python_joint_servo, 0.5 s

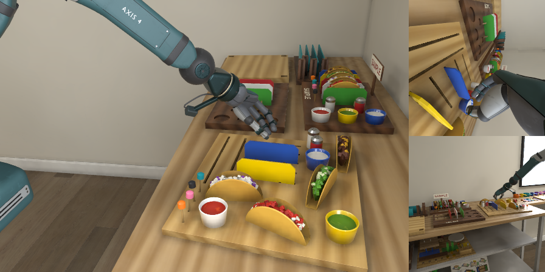R joints 58 33 102 -3 -62, 380 -566 118, -24 -63 -74, 97 -23 -12, 21, tips 15 28 124, 21 65 125, 4 64 125. Torso joints 618. Base. Camera -356 -591 495, 86 21 -46, 20 -98 -6
arm.servo_j([1.021, 0.571, 1.772, -0.048, -1.081])
arm.gripper.move(0.021)
arm.move_thumb(0.015, 0.028, 0.124)
arm.move_index(0.021, 0.065, 0.125)
arm.move_middle(0.004, 0.064, 0.125)
torso.move(0.618)
base.move(0.000, 0.000, 0.000)

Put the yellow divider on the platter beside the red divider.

arm.servo_j([1.020, 0.572, 1.770, -0.047, -1.081])
arm.move_middle(0.005, 0.064, 0.125)
base.move(-0.057, 0.000, -0.002)
